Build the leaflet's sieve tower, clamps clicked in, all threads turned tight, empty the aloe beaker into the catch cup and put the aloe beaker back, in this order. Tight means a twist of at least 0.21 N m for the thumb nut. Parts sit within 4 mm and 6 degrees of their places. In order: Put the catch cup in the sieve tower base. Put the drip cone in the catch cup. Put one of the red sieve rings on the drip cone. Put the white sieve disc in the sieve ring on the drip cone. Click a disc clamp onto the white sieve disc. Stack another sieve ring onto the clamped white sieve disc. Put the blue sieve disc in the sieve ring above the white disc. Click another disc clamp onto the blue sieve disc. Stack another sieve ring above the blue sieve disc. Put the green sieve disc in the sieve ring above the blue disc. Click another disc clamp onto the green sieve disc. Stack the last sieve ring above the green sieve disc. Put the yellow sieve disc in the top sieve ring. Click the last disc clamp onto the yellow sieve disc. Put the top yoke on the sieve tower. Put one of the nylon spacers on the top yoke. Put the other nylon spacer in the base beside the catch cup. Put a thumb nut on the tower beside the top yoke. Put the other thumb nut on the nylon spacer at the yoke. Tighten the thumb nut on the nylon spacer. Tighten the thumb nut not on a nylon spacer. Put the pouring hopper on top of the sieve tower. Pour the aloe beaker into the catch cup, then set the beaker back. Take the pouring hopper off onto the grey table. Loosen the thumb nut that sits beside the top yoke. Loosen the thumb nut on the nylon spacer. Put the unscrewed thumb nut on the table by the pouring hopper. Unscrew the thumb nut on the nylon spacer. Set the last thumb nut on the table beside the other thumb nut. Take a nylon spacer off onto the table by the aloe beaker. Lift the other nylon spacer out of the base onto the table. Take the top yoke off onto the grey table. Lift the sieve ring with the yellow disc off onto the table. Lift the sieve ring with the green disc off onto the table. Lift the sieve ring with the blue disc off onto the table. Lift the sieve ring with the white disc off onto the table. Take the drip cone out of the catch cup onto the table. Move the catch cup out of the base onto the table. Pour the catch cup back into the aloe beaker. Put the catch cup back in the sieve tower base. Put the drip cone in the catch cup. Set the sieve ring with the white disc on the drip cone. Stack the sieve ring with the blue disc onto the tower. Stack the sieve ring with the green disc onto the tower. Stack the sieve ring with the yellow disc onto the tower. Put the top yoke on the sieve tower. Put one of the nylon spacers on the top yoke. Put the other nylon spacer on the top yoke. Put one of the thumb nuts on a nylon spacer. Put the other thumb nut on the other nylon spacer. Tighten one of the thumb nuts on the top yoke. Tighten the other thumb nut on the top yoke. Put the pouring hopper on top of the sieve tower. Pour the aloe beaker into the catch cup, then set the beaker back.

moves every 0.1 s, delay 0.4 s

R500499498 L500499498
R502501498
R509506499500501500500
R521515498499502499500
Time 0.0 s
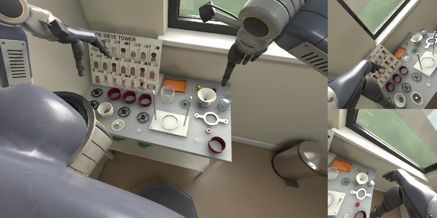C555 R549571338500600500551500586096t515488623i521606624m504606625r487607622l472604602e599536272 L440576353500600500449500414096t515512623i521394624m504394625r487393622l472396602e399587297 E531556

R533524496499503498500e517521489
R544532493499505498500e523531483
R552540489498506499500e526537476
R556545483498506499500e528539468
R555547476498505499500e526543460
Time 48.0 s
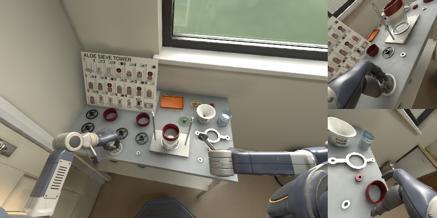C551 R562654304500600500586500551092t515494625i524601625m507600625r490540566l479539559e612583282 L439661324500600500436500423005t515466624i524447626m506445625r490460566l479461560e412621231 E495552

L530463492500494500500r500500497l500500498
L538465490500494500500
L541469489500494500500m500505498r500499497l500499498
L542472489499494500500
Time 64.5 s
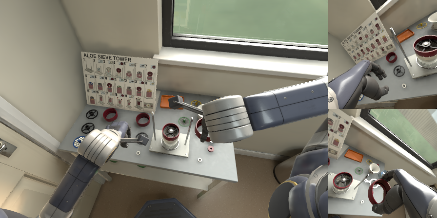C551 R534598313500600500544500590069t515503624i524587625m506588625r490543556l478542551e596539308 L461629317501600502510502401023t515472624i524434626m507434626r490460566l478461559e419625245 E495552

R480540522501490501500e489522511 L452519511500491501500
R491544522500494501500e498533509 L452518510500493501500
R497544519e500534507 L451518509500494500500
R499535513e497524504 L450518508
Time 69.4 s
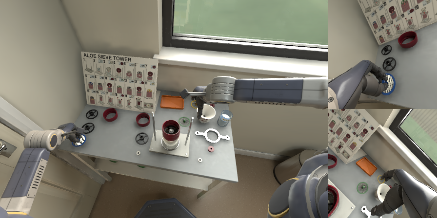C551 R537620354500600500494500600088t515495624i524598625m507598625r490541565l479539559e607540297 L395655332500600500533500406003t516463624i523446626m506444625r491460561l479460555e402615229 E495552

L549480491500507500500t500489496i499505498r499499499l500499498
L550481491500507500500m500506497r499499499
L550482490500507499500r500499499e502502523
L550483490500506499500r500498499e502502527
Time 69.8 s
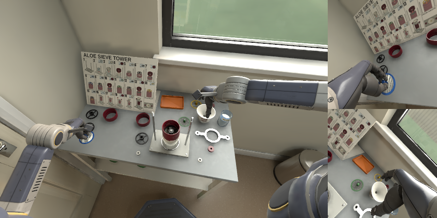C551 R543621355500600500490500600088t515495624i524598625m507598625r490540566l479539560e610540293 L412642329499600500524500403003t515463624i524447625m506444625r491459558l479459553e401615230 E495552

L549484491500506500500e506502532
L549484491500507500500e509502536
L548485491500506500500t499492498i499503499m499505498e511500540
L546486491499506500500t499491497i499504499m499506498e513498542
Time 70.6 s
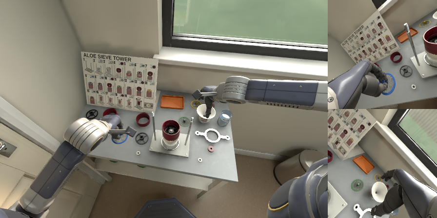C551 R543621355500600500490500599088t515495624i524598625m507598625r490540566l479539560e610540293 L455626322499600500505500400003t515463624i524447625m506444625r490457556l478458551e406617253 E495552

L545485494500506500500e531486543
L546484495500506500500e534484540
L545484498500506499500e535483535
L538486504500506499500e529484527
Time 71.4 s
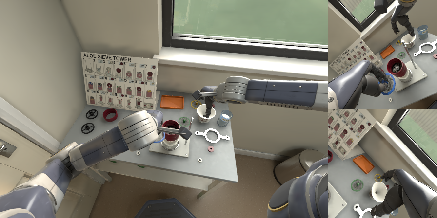C551 R543621355500600500490500599088t515495624i524598625m507598625r490540566l479539560e610540293 L494614318499600500488500401002t515463624i524448625m506444625r490457556l478458551e428608290 E495552

L504513515
L501507507
hold
hold
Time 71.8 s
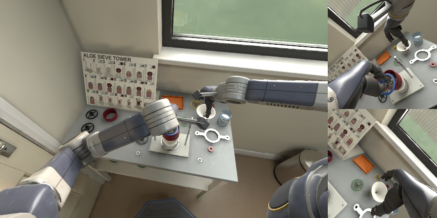C551 R543622355500600500490500599088t515495624i524598625m507598625r490540566l479539560e610540293 L505615327499600499484499401002t515463624i524448625m506444625r490457556l478458551e434604295 E495552

hold
hold
hold
hold
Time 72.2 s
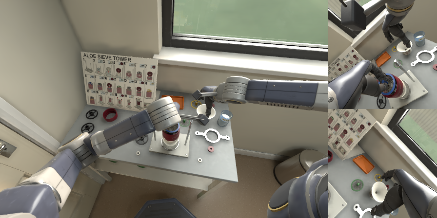C551 R543621355500600500490500600088t515495624i524598625m507598625r490540566l479539560e610540292 L506619331499600500483499401002t515463624i524448625m506444625r490457556l478458551e434605295 E495552

R498499499 L497499499
hold
R498499499
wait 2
L500503498501500499500
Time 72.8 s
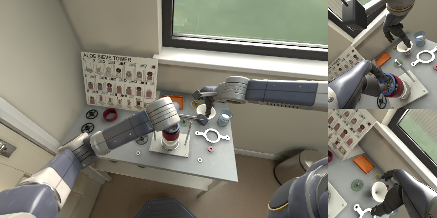C551 R543621355500600500490500599088t515495624i524598625m507598625r490540566l479539560e610540293 L506618331499600500484500401002t515463624i524448625m506444625r490457556l478458551e433605294 E495552

L500506497502500498500
L499509497502500499500
L499511498
L499512499
L500513499
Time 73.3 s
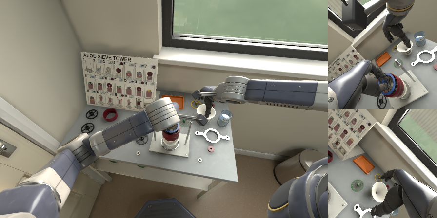C551 R543621355500600500490500600088t515495624i524598625m507598625r490540566l479539560e610540293 L506619331500600500484500401002t515463624i524448625m506444625r490457556l478458551e433605294 E495552

L500511499
L500508499
L499504499
hold
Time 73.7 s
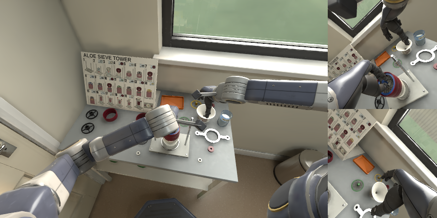C551 R543621355500600500490500599088t515495624i524598625m507598625r490540566l479539560e610540293 L506624330501600502484502401002t515463624i524448625m506444625r490457556l478458551e432608291 E495552

L499501499
hold
Lt500492498i499502499m500505498
L499500499t500497499i500501499m500502499
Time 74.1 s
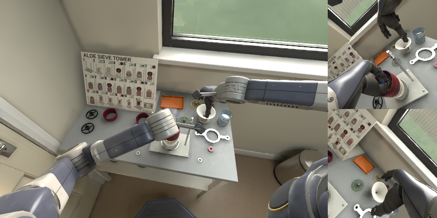C551 R543621355500600500490500599088t515495624i524598625m507598625r490540566l479539560e610540293 L506627331501600502484502401002t515463624i524448625m506444625r490457556l478458551e431610289 E495552

Lt500501500i500499500m500499500
L499498499t500502500i500498500m500498500
L499495499t500503500i500496500m500496500
L499490499t500504500i500495500m500496500
L499487499t500506500i500489500m500493500r500502503l500502504e501492509
L500487499t500504500i500492500m500495500r500501503l500501503
L500490499m500497500r500502507l501502506
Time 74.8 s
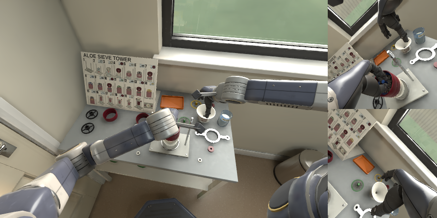C551 R543621355500600500490500600088t515495624i524598625m507598625r490540566l479539560e610540293 L506627331500600502484502401006t515465624i524446625m506442625r490457556l478458551e431610289 E495552

Lr500501504l500500503
Ll500500503
L499499499r500500502l500500502
hold
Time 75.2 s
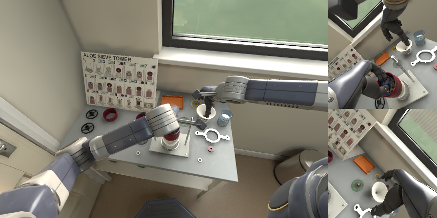C551 R543621355500600500490500600088t515495624i524598625m507598625r490540566l479539560e610540293 L506622331501600502484502401019t515470624i524436625m506436625r490458559l478459554e432607292 E495552

Rt500504500i500496500m500495500 L498498499t500505500i500495500m500496500r500500502
Rt500512500i500488500m500487500e500504501 L496493501t500513500i500487500m500487500r500500502l501500501
R499498499t500512500e503508499 L492485505t500521500i500479500m500479500
R499499499t500511500i500489500m500488500e503511499 L486473511500501500500t500525500i500475500m500475500
Rt500511500i500489500m500488500e503511499 L481463515500502500500t500525500i499479500m500476500r500501501l500501501
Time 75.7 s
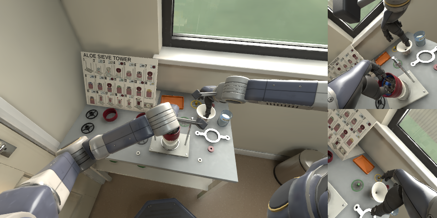C551 R543621355500600500490500599087t515496624i524598625m507598625r490540566l479539560e610540293 L506621331501600502484502401020t515471624i524436625m506435625r490459564l478460558e432607293 E495552

Rt500511500i500488500m500488500 L476459518500503500500i499485500
Rt500510500i500488500m500489500 L471463519i500492500
Rt500509500i500495500m500495500 L464477519500502500500i500496500
R498499498t500502500i500495500m500496500 L457492519499502500500
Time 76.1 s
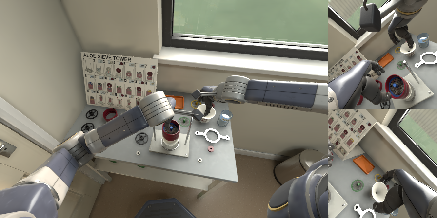C551 R543621355500600500490500599060t515509624i524585626m506584625r490540566l479539560e610542292 L502613334500600502483502402067t515494625i524411625m506412625r490459565l479460559e431604295 E495552

R491499500t500503500i500498500 L454508517499502500500e467510479
R480499502i500497500 L454520515500503500500e469515472
R466500504t501507499i500496499m500496499r500500498l500500498 L455527514e475519468
R454499505500501500500t500502500i500500499m500501500r499500500l501500500 L456530513500502500500e481520467
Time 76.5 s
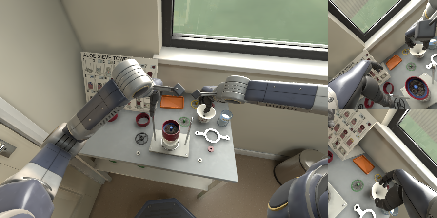C551 R543621355500600500490500600036t515521625i524572626m506572625r490540566l479539560e611544292 L488600343500600502479502402092t515507624i524400625m506400625r490460566l479461560e425597298 E495552

R447499506500502500500i500501500m500501500 L458532514500502500500e485518468
R444499506500503500500r500500501l500500501 L460533514500502500500e489515471
R444500505500504500500 L461534515500502500500e492512475
R445501504500505500500 L462534515500503500500
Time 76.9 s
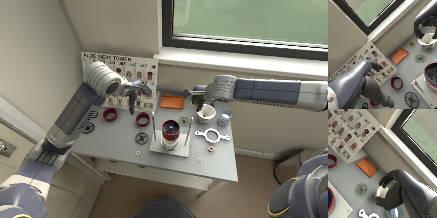C551 R532621357500600500490500600029t515524624i524568625m506569625r490540565l478539559e606545299 L469609350500600501476501403092t515507624i524400625m506400625r490460566l478461560e412603287 E495552

R445504502501506500500e445511526 L463534516
R445508500501506500500e443512521 L464535517500502500500
R446512495500505500500e442513516 L465536517500503501500
R448516491500505500500e443515510 L466536518e499501498
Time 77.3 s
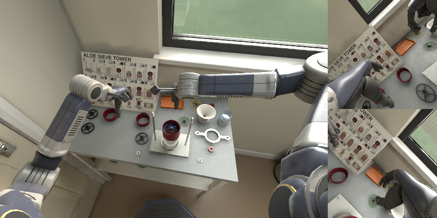C551 R508621359500600500495500600032t515524625i524570625m506570625r490540566l478539560e588549315 L451624356501600500472500404092t515507624i524400625m506400625r490460566l478461560e408609274 E495552

R454523485500505500500e447518504 L467534517501501500500e498499502
R462530480500505500500e453521500 L470531516501501500500
R474536474501505500500 L477523512
R486540469501505500500 L486514507
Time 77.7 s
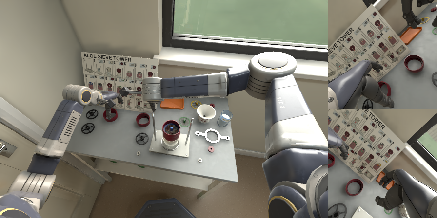C551 R484626359500600500504500600032t515524625i524570625m506570625r490540566l478539560e563554324 L436640364500600499468499405092t515507624i524400625m506400625r490460566l479461560e406612269 E495552

R497542468500505500500e482527493 L494506503
R503539470500505501500e487524493 L500501500
R504530477500504501500e493517495
R503519485500502500500
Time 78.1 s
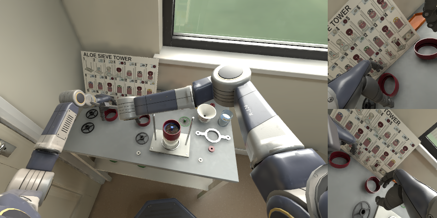C551 R470639349500600500512500599032t515524625i524570625m506570625r490540566l478539560e543562324 L424652370501600500467500406092t515507624i524400625m506400625r490460566l479461560e406610270 E495552

R501508492
R501502497
hold
hold
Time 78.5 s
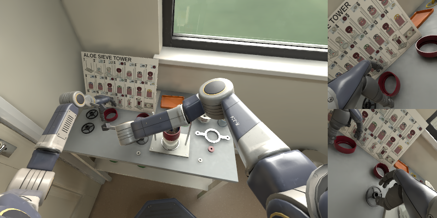C551 R470655338500600500518500598032t515524625i524570625m506570625r490540566l478539560e537573321 L423654371500600500467500405092t515507624i524400625m506400625r490460566l479461560e406610270 E495552

hold
hold
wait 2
R503499499 L503499499
hold
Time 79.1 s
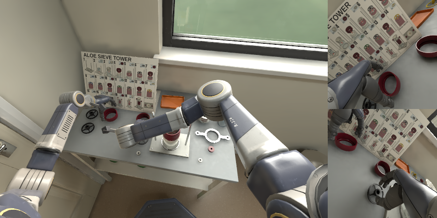C551 R470656337500600500518500598032t515524625i524570625m506570625r490540566l478539560e536574321 L423653371500600500467500405092t515507624i524400625m506400625r490460566l479461560e406610270 E495552

hold
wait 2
R501505500
R501511500
R501513499
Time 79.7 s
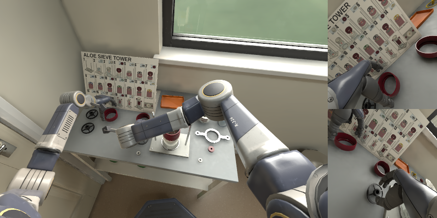C551 R471656337500600500518500598032t515524625i524570625m506570625r490540566l478539560e537574321 L423653371500600500467500405092t515507624i524400625m506400625r490460566l479461560e406610270 E495552

R501510500
R501505500
R501501499
hold
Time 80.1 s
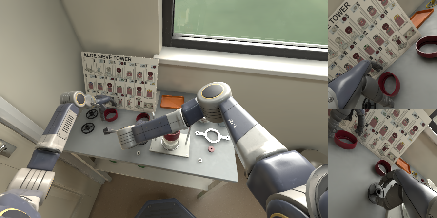C551 R471659337500600500518500598032t515524625i524570625m506570625r490540566l478539560e537576320 L423653371500600500467500405092t515507624i524400625m506400625r490460566l479461560e406610270 E495552

hold
Rt500505500i500496500m500497500
R501500500t500512500i500488500m500489500
Rt500511500m500489500
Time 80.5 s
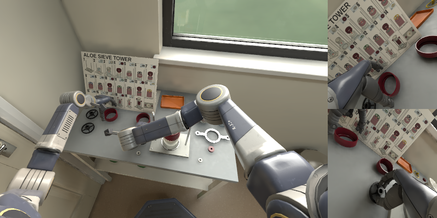C551 R471662337500600500518500598032t515524625i524570625m506570625r490540566l478539560e536578320 L423653371500600500467500405092t515507624i524400625m506400625r490460566l479461560e406610270 E495552

Rt500504499i500498499m500499500
Rt501508497i499498498m499499498r500500498l501500498
Rt501513496i499496498m499497498r500500497
Rt501511497l501501497
Rm500495498r500500497
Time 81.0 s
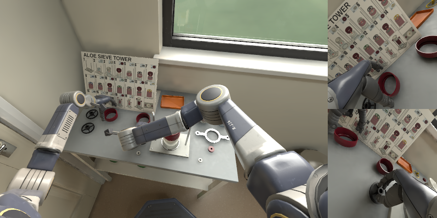C551 R471662338500600500518500598018t515530625i524563626m507563626r490540566l478539560e536578320 L423653371500600500467500405092t515507624i524400625m506400625r490460566l479461560e406610270 E495552

R501498499r500500497l501500497
R500494499l500500498
R498483500500498500500r500500497l500500498
R495472501500497500500l500500498e502482505
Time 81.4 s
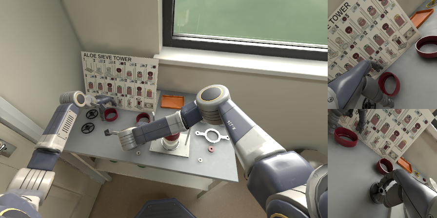C551 R471662338500600500518500598017t515532624i524564625m506565625r490540563l479539557e536578320 L423653371500600500467500405092t515507624i524400625m506400625r490460566l479461560e406610270 E495552

R489461503500495500500e500476506
R485453505500493500500r500501498l500501498e500472506 L501499499
R490449508500492500500e506472506
R499449511500492500500e515472506
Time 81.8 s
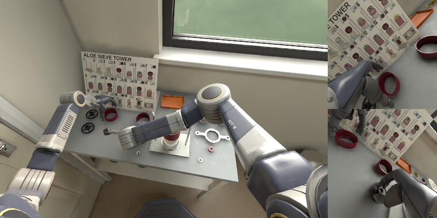C551 R470659338500600500517500598017t515533624i523564625m507565625r490540560l479540555e537576320 L423653371500600500467500405092t515507624i524400625m506400625r490460566l479461560e406610270 E495552

R514455515500492500500r499501498l500501499e529472506
R528461518500492501500e540474505
R539467519500492501500e551479501
R545473517500492500500r500502499e554482496
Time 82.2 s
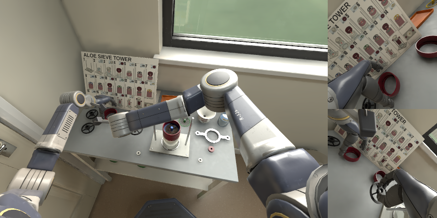C551 R465639340500600500508500600017t515533624i523564625m507565625r490541558l479541552e537565323 L423653371500600500467500405092t515507624i524400625m506400625r490460566l479461560e406610270 E495552

R547479510500492500500e555484491 Le499499502
R547483501500492500500e554488487
R543490486500492500500e550489484
R537501471500493500500e540496484
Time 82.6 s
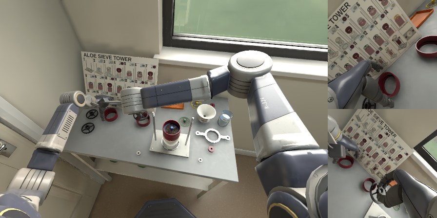C551 R475622348500600500496500600017t515533624i523564625m507565625r490542556l478542551e554554325 L423654371500600500467500405092t515507624i524400625m506400625r490460566l479461560e406610270 E495552

R529506462500495500500e530500486
R523509460500496500500e524503488
R516509468e515505492
R510505479e507503496
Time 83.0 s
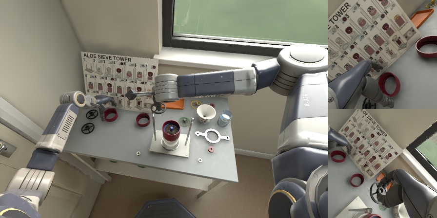C551 R495615348500600500483500599017t515533624i523564625m507565625r490543556l478542551e577547319 L423654371500600500467500405092t515507624i524400625m506400625r490460566l479461560e405610270 E495552

R505503489
hold
hold
hold
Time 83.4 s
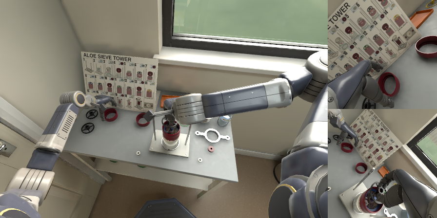C551 R505618334499600501477499597017t515533624i524564625m507565625r490543556l478542551e588548315 L423653371500600500467500405092t515507624i524400625m506400625r490460566l479461560e405610271 E495552

hold
R500502498 L500505499500501500500
R500505496 L500512499
R500509496 L501514499
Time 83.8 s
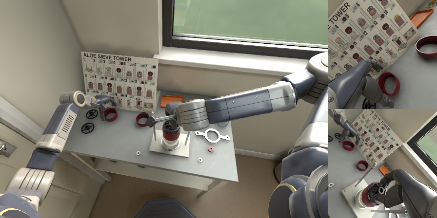C551 R506619331500600500478500597017t515533624i524564625m507565625r490543556l478542551e589548314 L423653371500600500467500405092t515507624i524400625m506400625r490460566l479461560e405610270 E495552

R500511498 L501511499
R500512499 L501506499
R501511499
R501509499
